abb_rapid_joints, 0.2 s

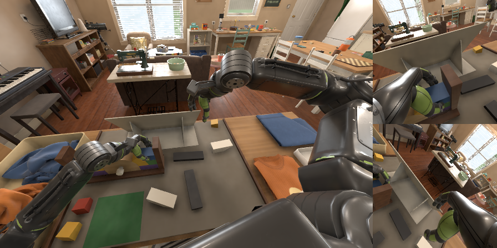R joints 104 62 -84 128 76 -80 58, 429 -198 1077, -1 0 -100, 98 17 -1, 63, tips 15 8 124, 24 85 125, 7 86 125, -10 40 66, -21 39 60. L joints 38 34 -47 123 40 -74 60, 433 28 921, -8 -43 -90, -98 21 -2, 47, tips 15 -15 124, 24 -78 126, 6 -78 125, -10 -42 56, -22 -42 51. Torso joints 409. Base. Head -20 45. Camera 99 -29 1387, 66 -24 -71, -34 -94 0
T_ROB_R: MoveAbsJ [104.3,61.9,-84.3,127.8,75.9,-79.9,57.9], vmax, fine, tool0;
T_ROB_R: g_MoveTo 62.9;
T_ROB_R: Set_thumb [14.7,7.6,124.0];
T_ROB_R: Set_index [23.7,85.4,125.1];
T_ROB_R: Set_middle [6.6,85.6,125.2];
T_ROB_R: Set_ring [-9.9,40.0,66.3];
T_ROB_R: Set_little [-21.2,39.5,59.8];
T_ROB_L: MoveAbsJ [38.4,33.7,-47.2,123.1,39.8,-74.4,60.1], vmax, fine, tool0;
T_ROB_L: g_MoveTo 47.3;
T_ROB_L: Set_thumb [15.4,-15.3,124.5];
T_ROB_L: Set_index [23.5,-77.5,125.9];
T_ROB_L: Set_middle [6.4,-77.6,125.5];
T_ROB_L: Set_ring [-9.9,-42.2,55.9];
T_ROB_L: Set_little [-21.9,-41.6,50.6];
Set_torso [409.4];
Set_base [0.0,0.0,0.0];
Set_head [-20.0,45.0];

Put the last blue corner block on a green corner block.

T_ROB_R: Set_thumb [14.7,7.1,124.3];
T_ROB_R: Set_index [23.6,86.2,125.0];
T_ROB_R: Set_middle [6.6,85.3,124.8];
T_ROB_R: Set_ring [-9.9,39.9,65.7];
T_ROB_R: Set_little [-21.0,39.5,60.0];
T_ROB_L: g_MoveTo 63.5;
T_ROB_L: Set_thumb [15.4,-7.6,124.5];
T_ROB_L: Set_index [23.5,-86.0,125.9];
T_ROB_L: Set_middle [6.3,-86.0,125.5];
T_ROB_L: Set_ring [-9.9,-41.1,61.6];
T_ROB_L: Set_little [-21.4,-40.0,55.2];
